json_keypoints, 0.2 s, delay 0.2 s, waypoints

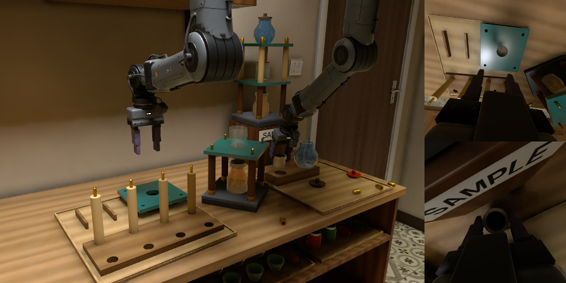R 422 -363 864, 41 -13 -90, -30 -95 0, 57. L 360 239 999, 0 -1 -100, -2 -100 1, 50. Base. Camera -561 603 1292, 81 -52 -27, -54 -84 1
{"right": {"points": [373.3, -347.7, 972.1, 433.7, -326.2, 863.5, 410.5, -399.9, 863.6]}, "left": {"points": [359.8, 239.5, 1119.0, 359.3, 203.8, 999.2, 360.7, 273.6, 998.7]}, "base": [0.0, 0.0, 0.000]}

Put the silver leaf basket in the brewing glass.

{"right": {"points": [373.1, -346.3, 989.0, 431.8, -326.7, 880.2, 410.7, -395.0, 880.0]}, "left": {"points": [359.7, 240.4, 1119.1, 359.2, 204.6, 999.4, 360.7, 274.5, 998.9]}, "base": [-0.1, -0.6, 0.000]}
